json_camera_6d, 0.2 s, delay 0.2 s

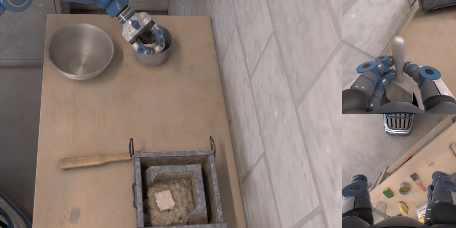R -438 247 888, -12 50 86, 64 -62 45, 115, tips 0 -72 116, 15 70 117, -15 70 117. L -55 -223 1415, 68 70 24, -72 69 1, 12, tips 0 18 116, 15 -17 117, -15 -15 117. Camera 2134, 12 -50 -86
{"right": {"position": [-0.438, 0.247, 0.888], "rotation": [-0.761, -0.600, 0.246, 0.638, -0.625, 0.450], "gripper": 0.115, "thumb": [0.000, -0.072, 0.116], "index": [0.015, 0.070, 0.117], "middle": [-0.015, 0.070, 0.117]}, "left": {"position": [-0.055, -0.223, 1.415], "rotation": [0.160, 0.177, -0.971, -0.720, 0.694, 0.008], "gripper": 0.012, "thumb": [0.000, 0.018, 0.116], "index": [0.015, -0.017, 0.117], "middle": [-0.015, -0.015, 0.117]}}

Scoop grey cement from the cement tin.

{"right": {"position": [-0.438, 0.247, 0.888], "rotation": [-0.761, -0.600, 0.246, 0.638, -0.625, 0.450], "gripper": 0.115, "thumb": [0.000, -0.072, 0.116], "index": [0.015, 0.070, 0.117], "middle": [-0.015, 0.070, 0.117]}, "left": {"position": [-0.055, -0.224, 1.414], "rotation": [0.159, 0.179, -0.971, -0.720, 0.694, 0.010], "gripper": 0.000, "thumb": [0.000, 0.005, 0.109], "index": [0.015, -0.001, 0.109], "middle": [-0.016, -0.005, 0.111]}}
